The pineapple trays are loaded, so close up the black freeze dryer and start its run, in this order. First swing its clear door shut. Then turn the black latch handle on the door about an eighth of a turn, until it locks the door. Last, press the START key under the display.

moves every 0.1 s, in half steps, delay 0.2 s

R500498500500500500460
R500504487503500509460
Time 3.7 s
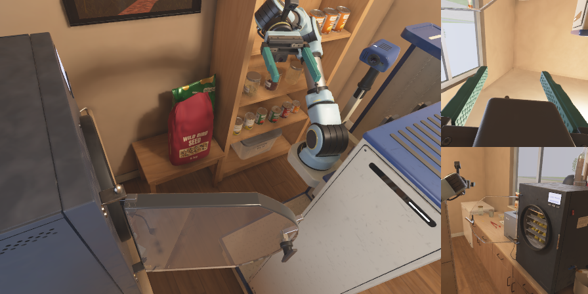C549 R548578369510507401599495510080e594612494

R495510467508500523460
R492518443514498542460
R487528425523496561460
R484532420529492576460
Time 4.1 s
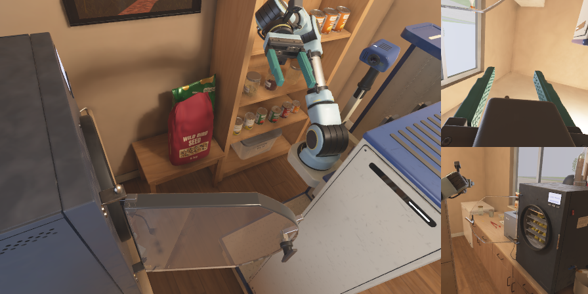C549 R546582360509517402598517512045e591608490

R481532423532488581460
R482530430534482579500
R482528436535476577500e468446428
R484526443538470576500e464452424
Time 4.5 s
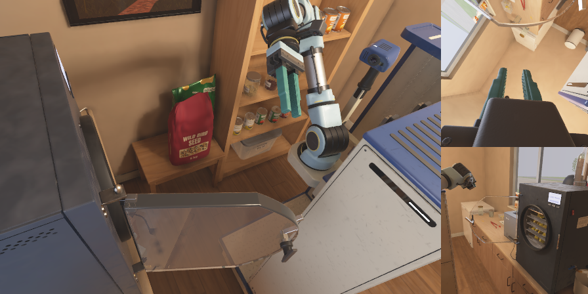C549 R542589344502544410571563532009e584594476

R483524447539466572500
R484522449540462568500
R483520453541458565500
R483516453544452563500
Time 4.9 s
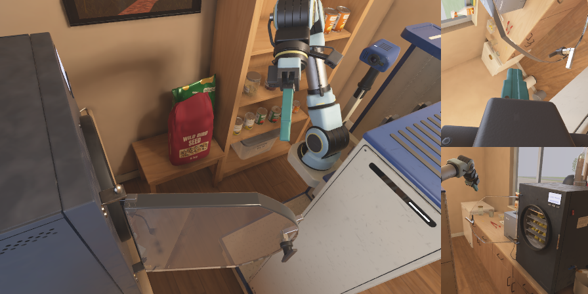C549 R539593334495564424526575561000e577584459

R483512453545448559500
R483510451544446553500
R483508447546444547500e476478380
R483506445544448541500e487480377
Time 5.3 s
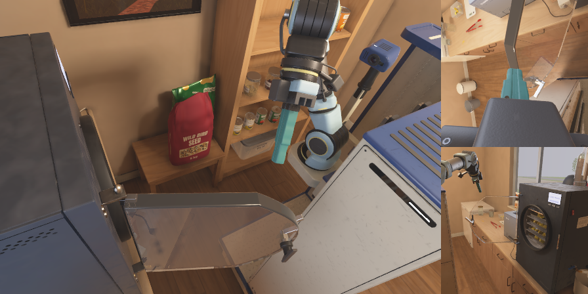C549 R535596324488583445469550581000e572577437

R487506446537456530500e508480385
R490504449530460524500e513486395
R488508442526464518500e490504401
R488524429523470515500e466522400
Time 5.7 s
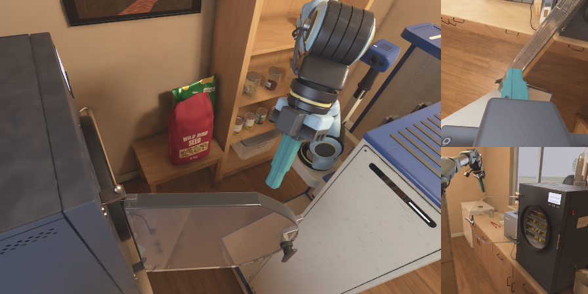C549 R532598312483592466433515573000e571573412

R488546428517478512500
R493566446508488507500
R496572472503496503500
R498560491
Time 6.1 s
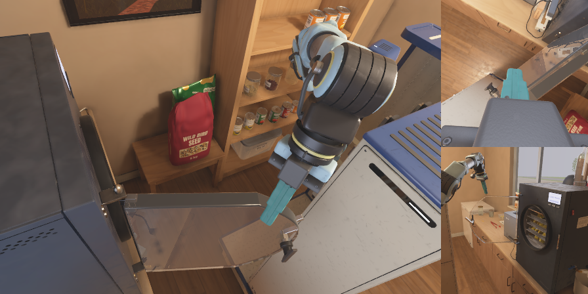C549 R529607298481595475421500561000e564578395

R502538501498500499500
R501516502
R501504502
hold
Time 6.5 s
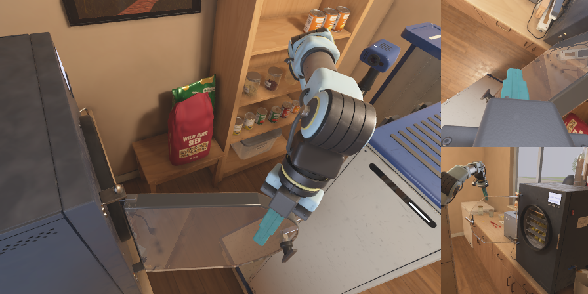C549 R529617297481595475421500561000e563578397

hold
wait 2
R501496502
hold
hold
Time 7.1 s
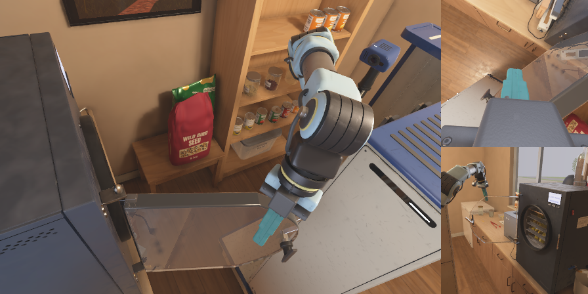C549 R529617297481595475421500561000e563578397

hold
R502498521e502496521
R504498543e510488543
R505498560e521484556
R501498565e524484559
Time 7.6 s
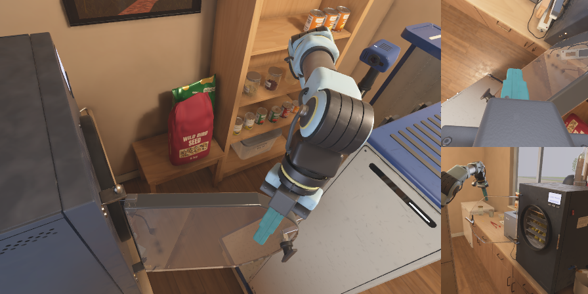C549 R529616300481595475421500561000e564577402

R495500580500502500500e527486569
R488500586500504500500e528488573
R479500598500506500500e524494578
R473498603500508500500e519500581
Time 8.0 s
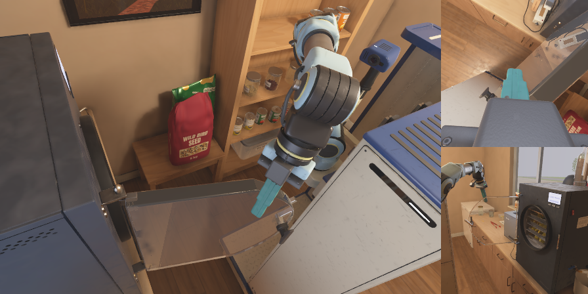C549 R529616315480595475421500562000e570574417

R462498604500510500500e514506577
R455498599499512502500e511510568
R444498594499514502500e505514560
R439498590500514500500
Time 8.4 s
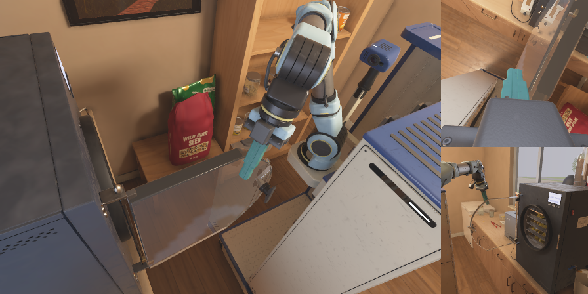C549 R522616336478594475425500567000e574575434

R428500585500516500500
R422500579499516502500
R415498568499516502500e480516517
R409498560499516502500e470518508
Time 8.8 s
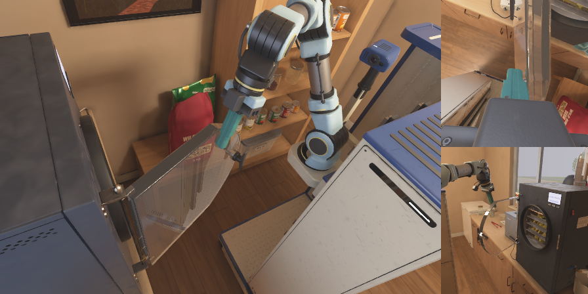C549 R505616357474594478434500575000e573578442

R403498550499516502500e463520497
R401498545499514502500
R398498534499512502500
R396498525499512504500
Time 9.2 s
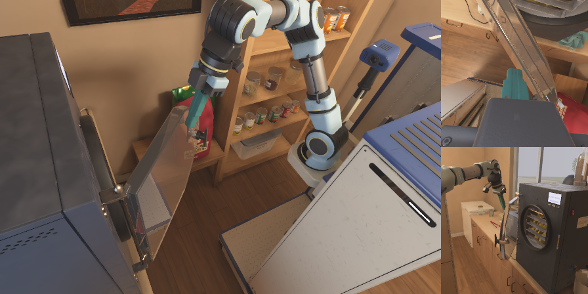C549 R488616368471594480442500581000e565582442

R402500512499512504500e436532462
R410498506499510502500e436536457
R421498499499506502500e444534452
R433498494499504502500e452530450
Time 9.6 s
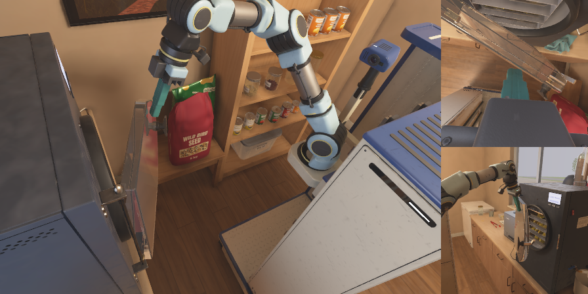C549 R466616373469593482449500586000e551589434

R446498492e461526450
R457498491499502502500e470524455
R467498492e476520461
R473498494501502502500e481516467
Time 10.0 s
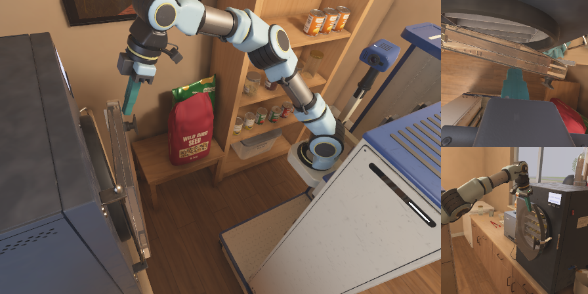C549 R452616372468593482451500587000e542595423

R479496494
R481498494
R483500495
R485500495
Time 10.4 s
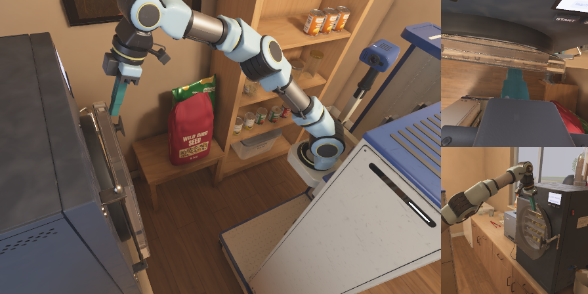C549 R446616370467593483452500588000e538599415

hold
hold
hold
R497500518499500504540
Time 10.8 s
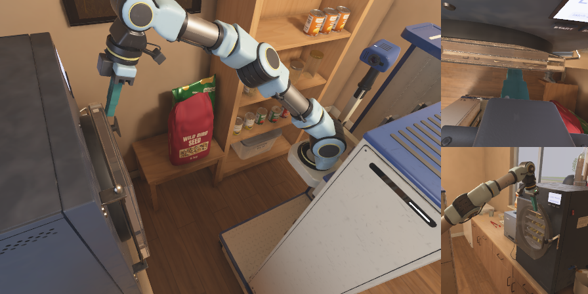C549 R445616370469593483452500588000e537600412

R504504543496500505500
R512514572496502507500
R515524588495502509500
R506540592495500511500e544494624
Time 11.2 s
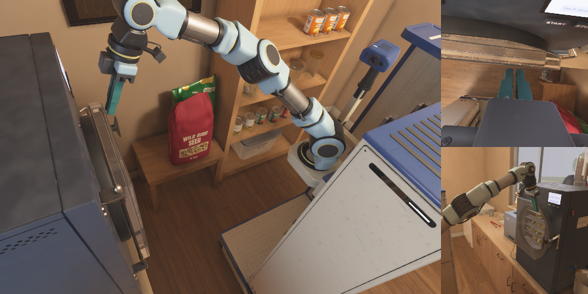C549 R446618378466592482453500588018e541597425

R493554584493500510500e534512609
R480572565493500508500e517524581
R473582546496500505500e500532554
R471578520e487532529
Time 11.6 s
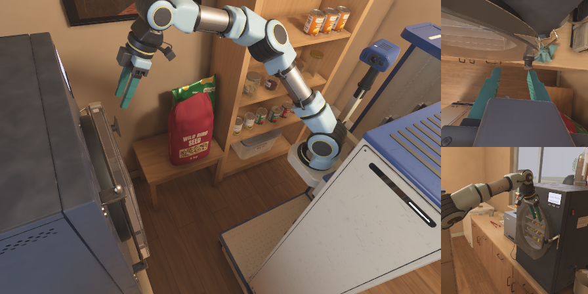C549 R445628394460589479453500588040e548598447

R472566504499500502500e479530513
R477550493
R482540490
R486532492
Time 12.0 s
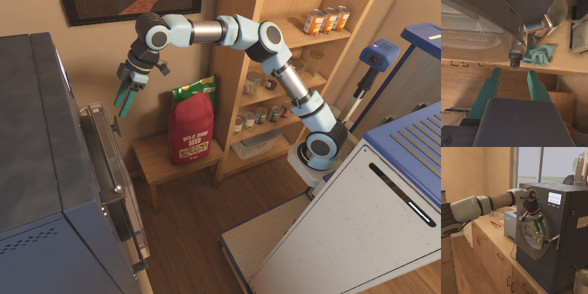C549 R438645398458588478453500588040e544605451

R487526494
R495512496
hold
R502498501
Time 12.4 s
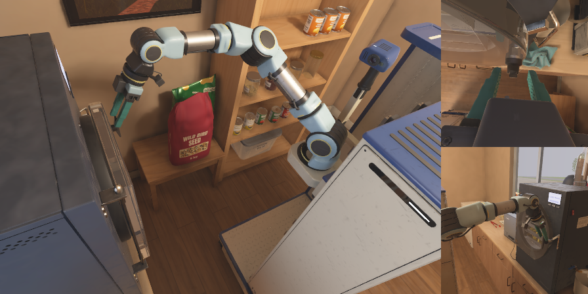C549 R435650396458588478453500588040e542607450

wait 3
R502498499
R503498497
hold
hold
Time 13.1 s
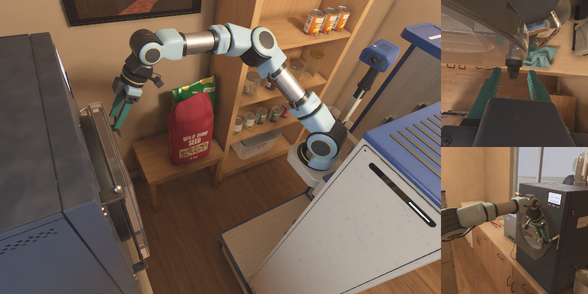C549 R435651396458588478453500588040e542607450

hold
R502498501500500500460
hold
hold
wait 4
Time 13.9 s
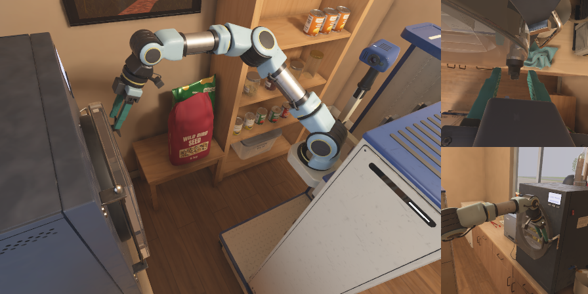C549 R436651396458588478453500588032e542607450

hold
hold
hold
R500498500496500499500
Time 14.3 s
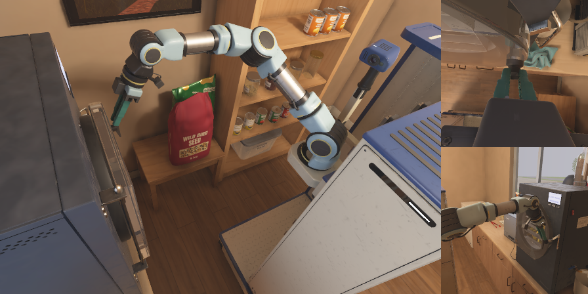C549 R436651396458588478453500588012e542607450

R499498502491500495500
R499498504484500491500
R499498504477500487500
R498498506473500486500
